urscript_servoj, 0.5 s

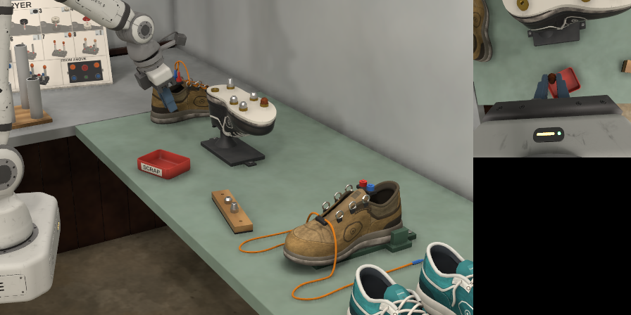R joints -37 4 120 0 32 -163, 446 289 161, 32 24 -92, 36 -93 -11, 16. Torso joints 339. Camera 371 -1527 777, 12 91 -39, 99 -14 -1
servoj([-0.6442, 0.0737, 2.1011, -0.0043, 0.5552, -2.8427])
rq_move(218)
set_torso([0.339])

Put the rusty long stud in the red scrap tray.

servoj([-0.6421, 0.1213, 2.2572, -0.0049, 0.4284, -2.8295])
rq_move(254)
